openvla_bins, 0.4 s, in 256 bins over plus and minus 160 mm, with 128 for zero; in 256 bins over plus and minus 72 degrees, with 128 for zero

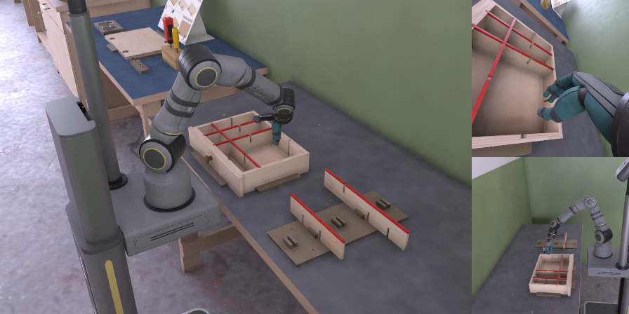R 133 -59 1607, 3 84 54, 4 -54 84, 21, tips 13 23 105, 20 56 106, 5 56 105. Base. Camera 1778, -4 -85 -53

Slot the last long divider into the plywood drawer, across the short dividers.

189 163 68 129 158 146 67 128 128 128 128 128 128 128 128 128 128 128 128
